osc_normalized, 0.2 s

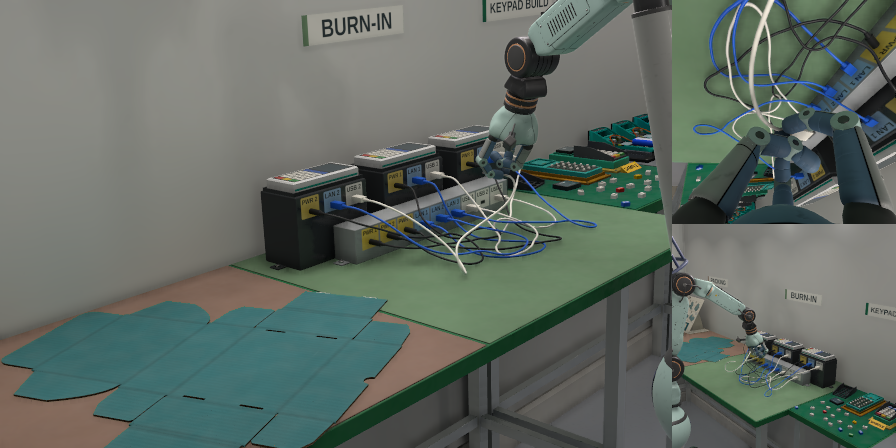R 425 -81 925, 30 -5 -95, 95 0 30, 14, tips 0 28 101, 8 2 129, -8 2 129. Base. Camera -580 1333 1338, 69 -67 -27, -70 -71 -6

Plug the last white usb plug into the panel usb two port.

[0.031, -0.281, -0.086, -0.005, 0.003, -0.022, 0.99, 0.000, 0.000, 0.000, 0.000, 0.000, 0.000, 0.000, 0.000, 0.000, 0.000, 0.000, 0.000]
